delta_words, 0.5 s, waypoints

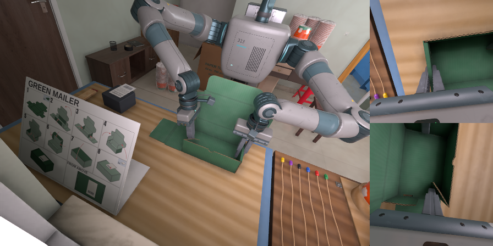R 97 540 486, 20 97 -17, -41 -7 -91, 0. L 303 553 444, 0 100 0, -92 0 38, 9. Base. Camera 585, 8 67 74, 99 -13 0

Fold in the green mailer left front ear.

R right 11 near 16 tipaway 0 L right 0 tipaway 0 close 8 B500500500
